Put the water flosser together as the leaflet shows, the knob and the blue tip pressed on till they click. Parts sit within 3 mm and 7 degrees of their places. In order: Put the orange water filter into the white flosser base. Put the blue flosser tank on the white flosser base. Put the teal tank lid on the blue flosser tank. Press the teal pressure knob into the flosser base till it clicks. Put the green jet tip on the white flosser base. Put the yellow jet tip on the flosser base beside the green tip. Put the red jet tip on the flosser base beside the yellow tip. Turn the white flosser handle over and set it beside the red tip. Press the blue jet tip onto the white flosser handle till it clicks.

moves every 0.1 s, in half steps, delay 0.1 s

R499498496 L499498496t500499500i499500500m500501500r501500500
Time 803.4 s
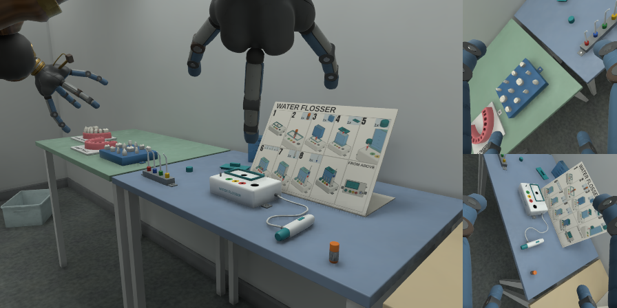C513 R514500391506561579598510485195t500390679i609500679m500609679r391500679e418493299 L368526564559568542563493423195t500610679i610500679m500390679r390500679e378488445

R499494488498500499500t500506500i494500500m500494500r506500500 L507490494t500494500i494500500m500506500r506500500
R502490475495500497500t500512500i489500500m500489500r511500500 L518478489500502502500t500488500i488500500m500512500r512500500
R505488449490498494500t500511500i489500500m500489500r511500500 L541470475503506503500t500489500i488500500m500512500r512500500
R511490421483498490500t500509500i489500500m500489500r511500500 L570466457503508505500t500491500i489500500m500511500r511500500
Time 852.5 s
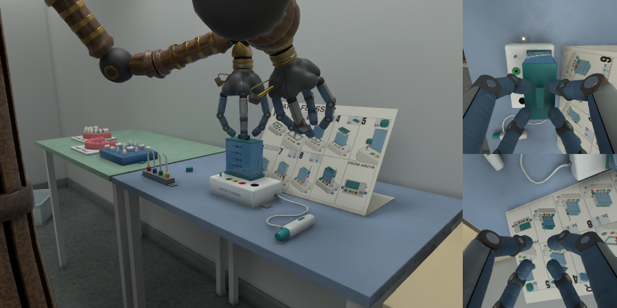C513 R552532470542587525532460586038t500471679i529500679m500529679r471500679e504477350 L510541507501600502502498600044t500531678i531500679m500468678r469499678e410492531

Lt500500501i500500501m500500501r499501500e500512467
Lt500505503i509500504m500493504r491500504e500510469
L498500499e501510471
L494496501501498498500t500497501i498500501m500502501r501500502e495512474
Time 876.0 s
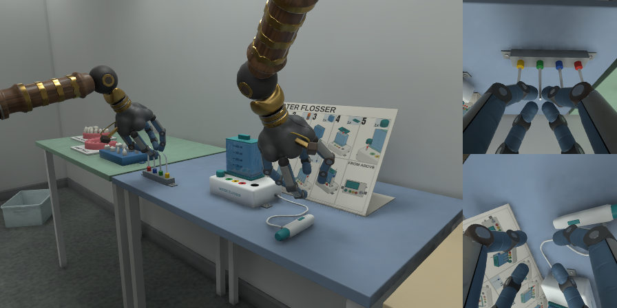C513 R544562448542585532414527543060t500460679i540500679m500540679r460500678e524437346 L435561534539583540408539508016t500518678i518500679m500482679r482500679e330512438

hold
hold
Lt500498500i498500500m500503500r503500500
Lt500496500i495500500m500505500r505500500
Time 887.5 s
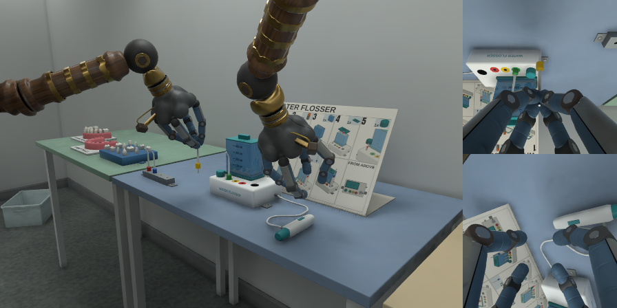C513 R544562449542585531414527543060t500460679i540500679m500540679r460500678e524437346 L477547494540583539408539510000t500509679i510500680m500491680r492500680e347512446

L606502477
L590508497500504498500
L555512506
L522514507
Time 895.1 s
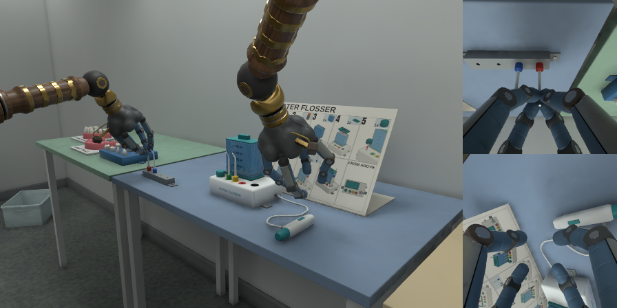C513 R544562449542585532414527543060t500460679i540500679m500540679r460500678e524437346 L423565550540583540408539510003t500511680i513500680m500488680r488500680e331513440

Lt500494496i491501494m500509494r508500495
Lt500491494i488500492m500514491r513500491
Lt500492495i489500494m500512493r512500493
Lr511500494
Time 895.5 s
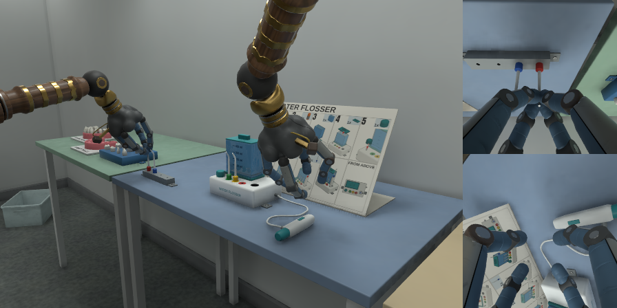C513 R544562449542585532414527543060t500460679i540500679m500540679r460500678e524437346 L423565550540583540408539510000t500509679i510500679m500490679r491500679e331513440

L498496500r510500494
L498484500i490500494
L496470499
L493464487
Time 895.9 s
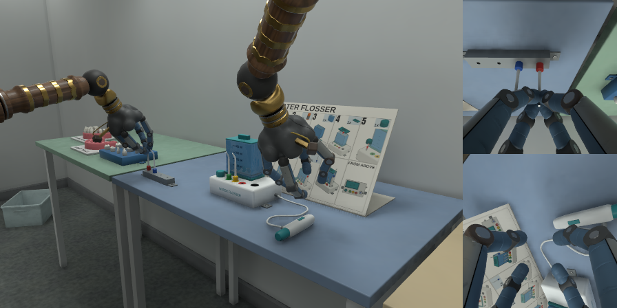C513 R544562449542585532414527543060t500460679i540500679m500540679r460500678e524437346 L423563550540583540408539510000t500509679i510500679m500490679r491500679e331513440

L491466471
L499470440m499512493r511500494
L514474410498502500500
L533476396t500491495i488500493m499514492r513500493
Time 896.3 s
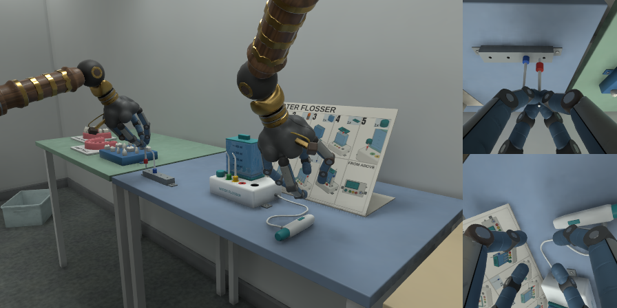C513 R544562449542585531414527543060t500460679i540500679m500540679r460500678e524437346 L422556543540583540408539510000t500509679i510500679m500490679r491500679e327512436

L550480396t500490494i487500492m499515491r514500491
L565484399i486500492m499516491r515500491
L573484407t500491495i488500493m499514492r513501492
L579486414t500493496i491500495m499511494r510501494
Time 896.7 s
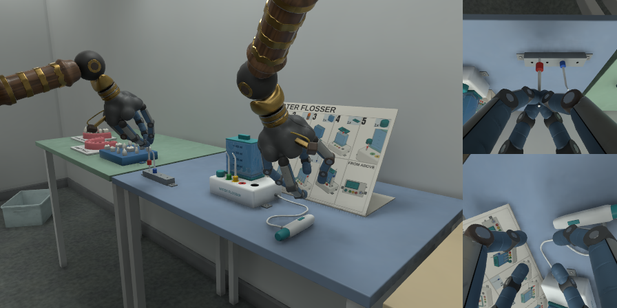C513 R544562448542585532414527543060t500460679i540500679m500540679r460500678e524437346 L433551521540583539408539510000t500508679i510500679m500490679r492500679e323511432

L584486417
L589486421r510500494
L593488427i491499495
L596490432
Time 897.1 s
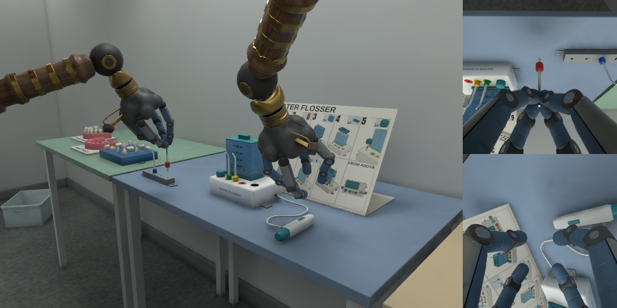C513 R544562449542585531414527543060t500460679i540500679m500540679r460500678e524437346 L452548502539583539408539510000t500509679i510500679m499490679r491500679e330512436

L600490437500502498500
L603492445t500492495i490500494m500512493r511500493
L605494452
L610496463t500491495i489500494m500514492r513500493
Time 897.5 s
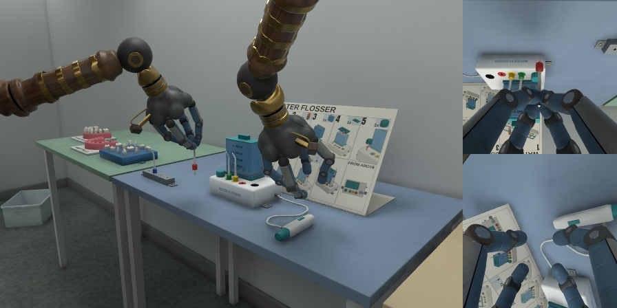C513 R544562449542585531414527543060t500460679i540500679m500540679r460500678e524437346 L475547488540583539408539510000t500508679i510499679m499490679r491500679e346512445

L611498476t500490495i487500493m499515491r514500492
L598504495t500490494i487500492m499516490r515500491
L577510511
L545514515
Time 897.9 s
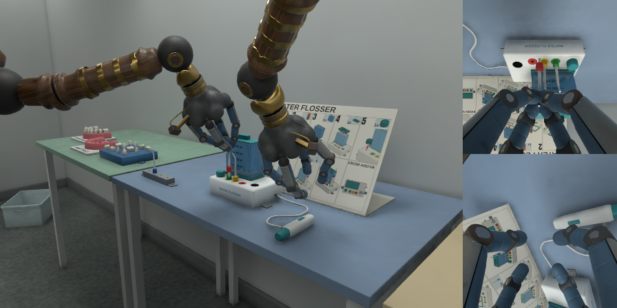C513 R544562449542585531414527543060t500460679i540500679m500540679r460500678e524437346 L499547483539583540408539510000t500508679i510500679m500490679r491500679e369507453

L516516513
R496496499 L500510506
L495502503t499491495i489499494m499513492r512500493
Lt499493496i491499496m500511494r510500494
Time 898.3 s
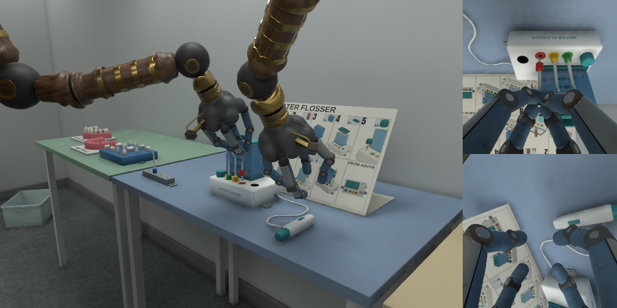C513 R544562449542585531414527543060t500460679i540500679m500540679r460500678e524436346 L506550485540583539409539510000t500508679i510500679m499490679r491500679e374505455

hold
L498500500500502500500i491500495
L497502503500506500500m499512493
L495506503501508498500
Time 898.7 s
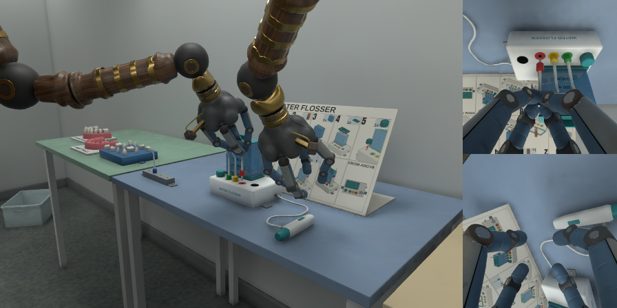C513 R544562448542585532414527543060t500460679i540500679m500540679r460500678e524436346 L506551486540583539409539511000t500508679i510499679m500490679r491500679e374505455

L496508501501506498500
L496508501
L498508500
L498510500
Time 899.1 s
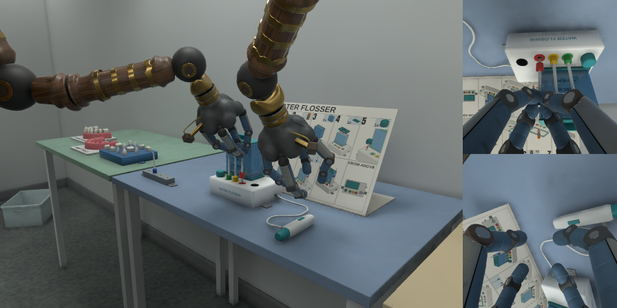C513 R544562448542585532414527543060t500460679i540500679m500540679r460500678e524436346 L506553486542582538409540515000t500508679i510500679m500490679r491500679e372506455

L498510500
L496510501
L496510499
L496508499
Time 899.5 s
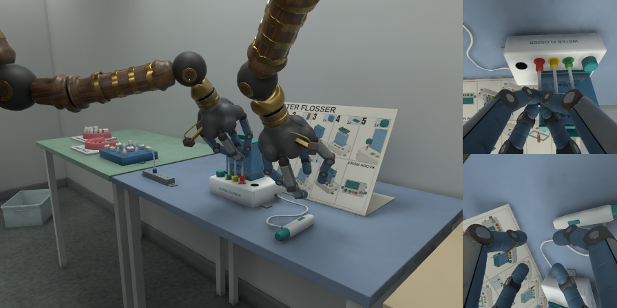C513 R544562448542585532414527543060t500460679i540500679m500540679r460500678e524437346 L506555486542582538409540515000t500508679i510500679m499490679r491500679e372506455

hold
hold
hold
Re494516491
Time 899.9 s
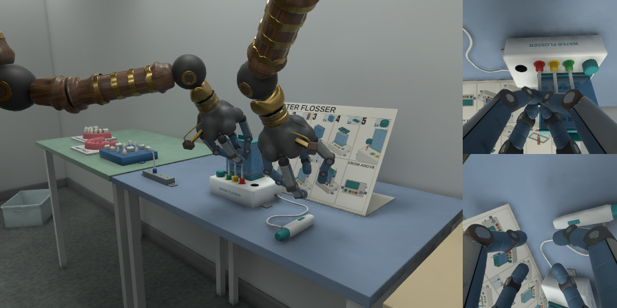C513 R544562448542585532414527543060t500460679i540500679m500540679r460500678e524436346 L506557486542582538409540515000t500508679i510500679m499490679r491500679e372506455

Re483538475
Re477550467
Re473552468
R496498501e469554469
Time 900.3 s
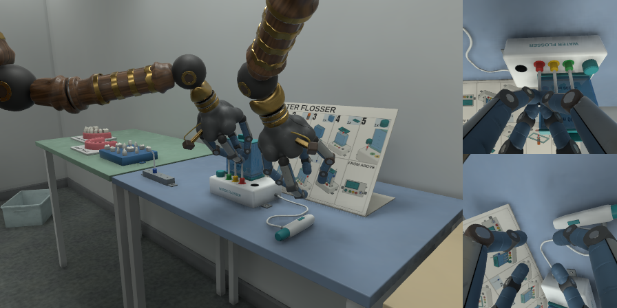C513 R544562448542585531414527543060t500460679i540500679m500540679r460500678e521443341 L506557486542582537409540515000t500508679i510500679m499490679r491500679e372506455

Re465556470
Re464558472
Re462556475
Re460556479 L498498500
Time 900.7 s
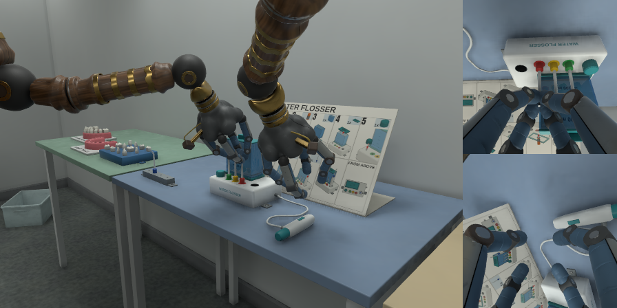C513 R544562448542585531414527543060t500460679i540500679m500540679r460500678e514455334 L506557486542582537409540515000t500508679i510500679m499490679r491500679e372506455

Re458556482
Re455556485
Re453556487
Re450556492
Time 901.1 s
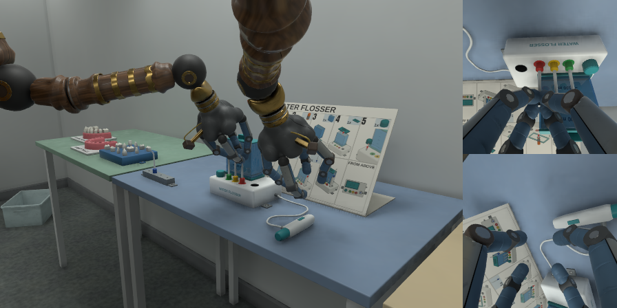C513 R544562448542585531414527543060t500460679i540500679m500540679r460500678e505467329 L506557486542582537409540515000t500508679i510500679m499490679r491500679e372506455

Re450554496
Re448552499
Re453548502
hold
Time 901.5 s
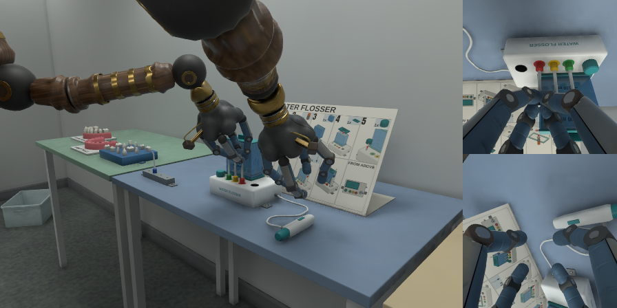C513 R544562448542585532414527543060t500460679i540500679m500540679r460500678e494478327 L506557486542582538409540515000t500508679i510500679m499490679r491500679e372506455

hold
Lt499492496i492499496r511500494
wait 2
Rt500498501i503500501m500502501r497500501 Lt499492495i492500495r511500493
Rt500484505i521500506m500516505r479500506
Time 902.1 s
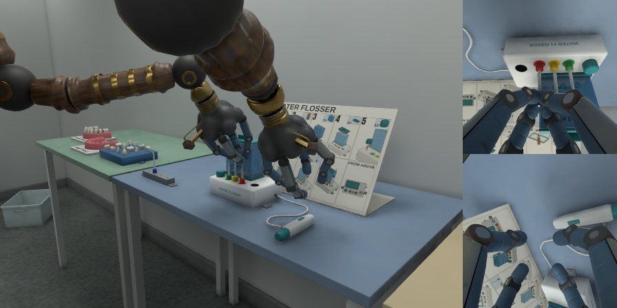C513 R544562448542585531414527543060t500460679i540500679m500540679r460500679e491482327 L506557486542582538409540515000t500508679i510499679m499490679r491500679e372506455

Rt500462506i556500504m500540506r444500504
Rt500447502i585500489m500558501r415500489
Rt500447495i575500481m500554495r424500481
Rt500467494
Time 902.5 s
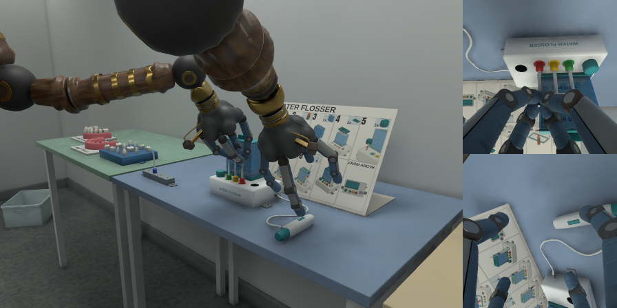C513 R544562448542585531414527543150t500415684i605500681m500585685r395500681e491482327 L506557486542582538409540515000t500508679i510499679m499490679r491500678e372506455

Rt500483496r481500489 Lt500493495i493499495m500511493r510499493
Ri515500488m500506498r486500489 Lt500494495i493498496m501511493r509498494
Ri512500490r489500491 Li494498496
Li493499496r509499495
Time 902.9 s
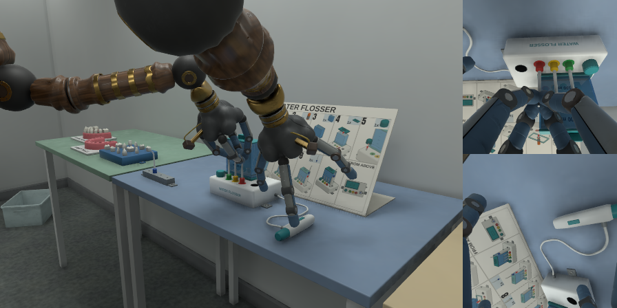C513 R544562448542585531414527543195t500390679i639500663m500609679r360500663e491482327 L506557486542582538409540515000t500508678i510499679m500490679r491499678e372506455

Ri504500497
Rt500506500m500495500 Lt500496498i496499498m500506496r505500497
Lt500500499i500499500m501500500r500499500
Rm500495500 Lt500501500i501499500m501499500r499499500
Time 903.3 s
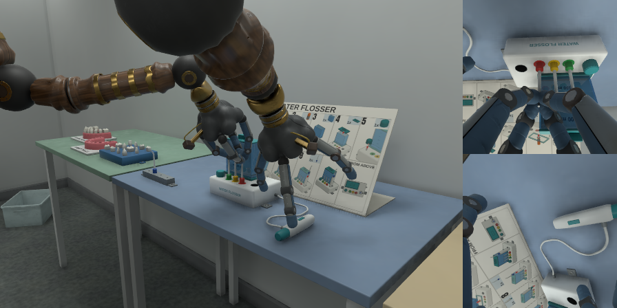C513 R544562448542585531414527543194t500393679i646500657m500607679r354500658e491482327 L506557486542582538409540515000t500509678i511499679m500490679r491499678e372506455

Rt500505501i498500501m500492502r501500501 Lt500502500i502500500m500498500r498499500
Rt500499500i500499500m500499500r500500499 Lt500502500r498500499
Rt500503501i500500501m500493502r501500501 Lt500503500i503500500m500498500r498500500
Rt500499499i501500499m500503499r499500499 Lt500502500m500498500r498500500
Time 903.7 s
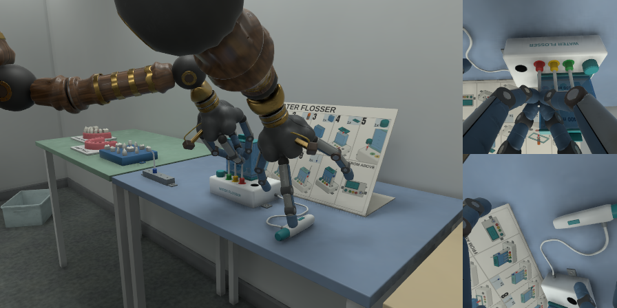C513 R544562448542585531414527543185t500397680i645500658m500601680r355500658e491482327 L506557486542582538409540515004t500511678i513499679m500487679r489499678e372506455

Lt500502501i502501500m500498500r497501501
R498500500499502504500t500502499m500499499 L495494497t500502501
R500504498497508511500t500508500i503500497m500491500 L488482493
R505512495492516525500t500513500m500489500 L483472490498498499500t500505500i504500500m500495500r495501500
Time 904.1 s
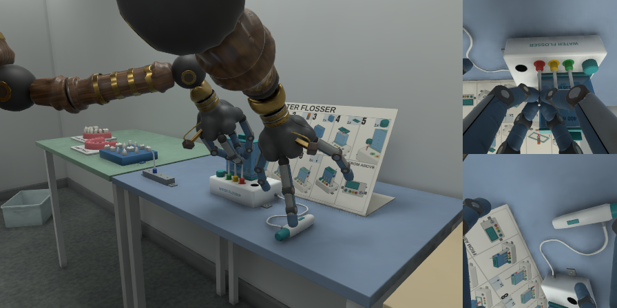C513 R544563448541586530414525544182t500399679i641500662m500600679r354500658e491481327 L506556486542582538409540515009t500514678i515500679m500485679r486499679e372506455

R508528492484526541500t500511500m500489500 L477468491491492498500t500509500i508500500m500491500r491500500
R511538493476532550500t500507500m500490500 L467470500483484496500
R509542496473534548500t500504500m500489500 L448476515474472494500
R507536496477530539500t500504500m500489500 L429482531469464491500
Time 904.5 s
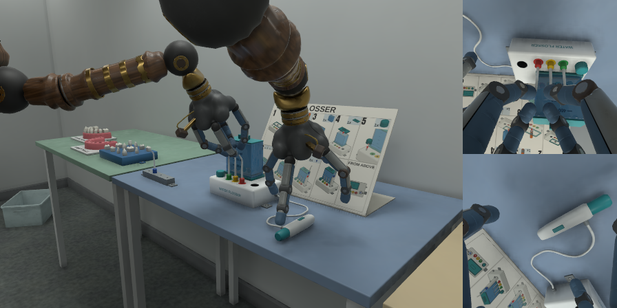C513 R546570446516598511420506560156t500411679i642500661m500587679r354500657e497479340 L500549485541585533410543503025t500522678i521500678m500478679r479500678e368507454

R501528498484520525500t500506500m500489500 L417486540470462489500
R499516496492510510500t500508500m500489500 L410490544472462489500
R497506497497502503500t500509500m500489500 L407492547476462488500
R498498499500500500500t500508500m500489500 L407496549478464487500
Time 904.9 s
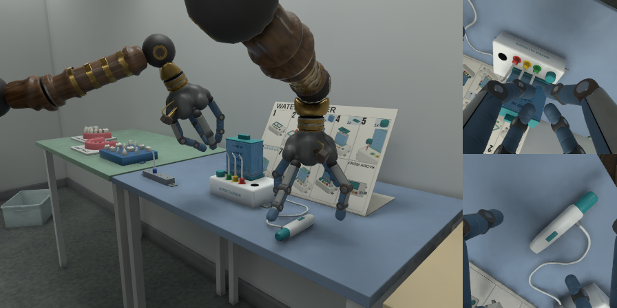C513 R546577445500600500428500569135t500419679i642500661m500574679r354500657e501477355 L482547493540588526418547467027t500523679i523500679m500477679r477500679e357511451

Rt500508500m500488500 L409500554481464488500
Rt500507500m500488500 L412502560481464490500
Rt500508500m500488500 L412502560482464492500
Rt500511500m500487500 L415504561482464494500
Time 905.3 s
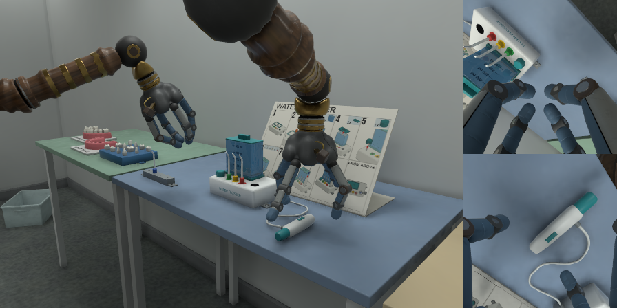C513 R546576445500600500428500569112t500429679i642500661m500560679r354500657e501477355 L462547505542588523435547440027t500523679i523500679m500477679r477500679e343513446

R498498499t500512500m500487500 L417506563481464499500
Rt500512500m500487500 L420510566480464501500
Rt500512500m500487500 L427512568481462505500
Rt500512500m500487500 L434516571478462510500
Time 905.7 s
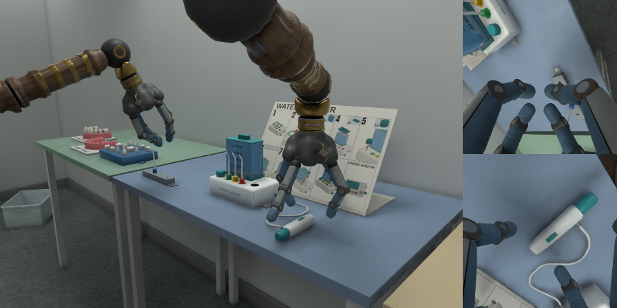C513 R546576445500600500428500569082t500443679i642500661m500545679r354500657e501477355 L444549519537591521456536418027t500523679i523500679m500477679r477500679e338513444

Rt500513500m500487500 L442520573475462515500
Rt500513500m500493499 L452526572474460521500
Rt500513500m500494499 L467532572476460527500
Rt500513500 L482540567476464529500
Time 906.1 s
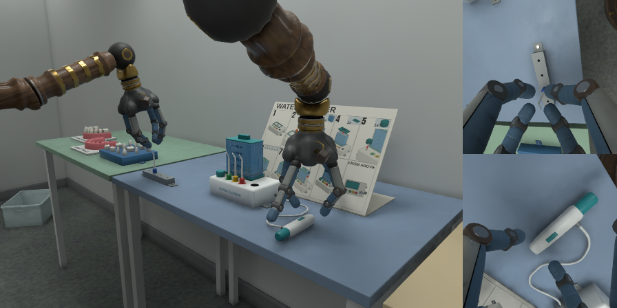C513 R546577445500600500428500569053t500459679i642500661m500532679r354500657e501477355 L432555535520597512480516403027t500523679i523500679m500477679r477500679e345512452

Rt500504498i504500497m500491497r501500501 L496548555480470528500
Rt500502500i504500496m500499500r500499500 L505548536487480522500
Rt500502499m500498499r500499500 L506538517495490512500
Rt500513496i499500500m500487494r504500504 L501524504499496502500
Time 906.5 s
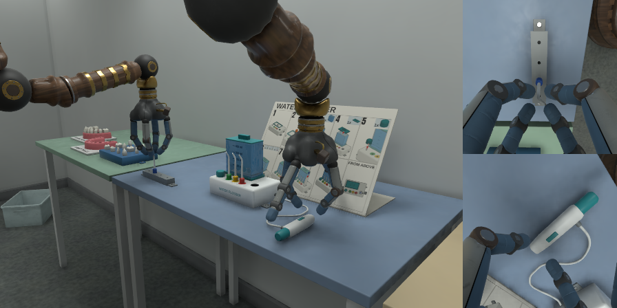C513 R546577445500600500428500569041t500466678i644500659m500527678r354500658e501477355 L431565545500600500499500400027t500523679i523500679m500477679r477500679e359508468

Rt500502500i502500499m500502501r500501500 L498510499
Rt500503499i500500501m500495498r501501501
Rt500496503i502500499m500509504r498500498
hold
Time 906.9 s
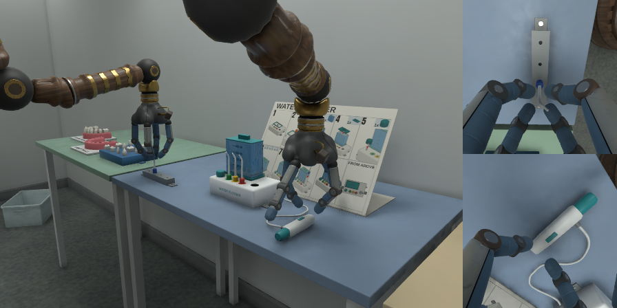C513 R546576445500600500428500569031t500472677i646500658m500524676r355500659e501477355 L431567545500600500500500400027t500523679i523500679m500477679r477500679e360507469

L498500500
hold
R498504499
R498514499
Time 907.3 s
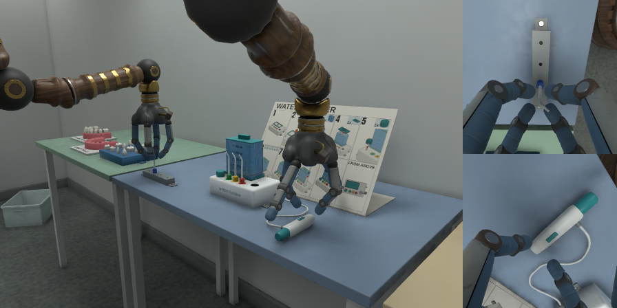C513 R546577445500600500428500569039t500471679i646500658m500529679r354500658e501477355 L431568545500600500500500400027t500523679i523500679m500477679r477500679e360507469

R498526500
R498536500
R498532500
R498520499
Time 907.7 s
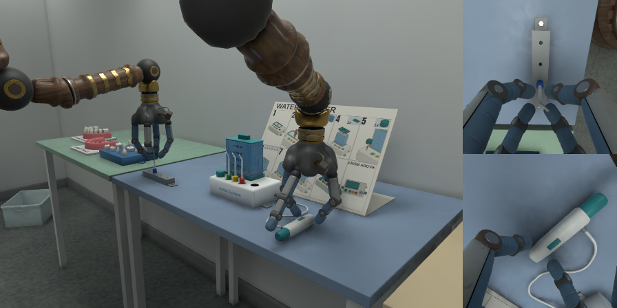C513 R546584445500600500428500569039t500471679i646500658m500529679r354500658e500478358 L431568545500600500500500400027t500523679i523500679m500477679r477500679e360507468

hold
R498500499
hold
Rt500505500m500496500
Rt500511500m500490500
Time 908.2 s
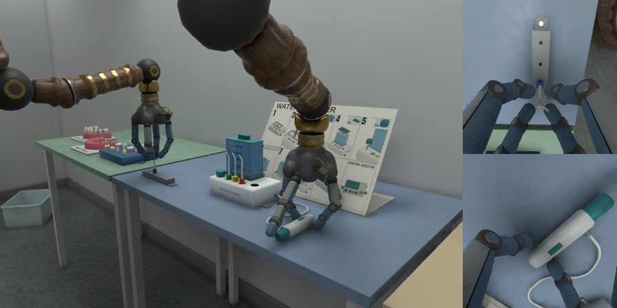C513 R547586445500600500428500569039t500471679i646500658m500529679r354500657e499479359 L431568545500600500500500400027t500523679i523500679m500477679r477500679e360507468

Rt500513500m500488500
Rt500511500m500487500
Rt500503498i499500501m500495498r502500502
Ri497500503r506500505
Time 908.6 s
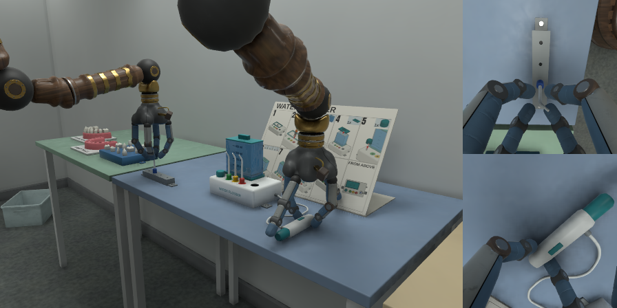C513 R547585445500600500428500569020t500481680i646500658m500521680r354500658e499479359 L431568545500600500500500400027t500523679i523500679m500477679r477500679e360507468

Rt500502497i495500504m500496496r507500506
Rm500497497r506500505
Ri497500503r506500504
Ri495500504r504500503
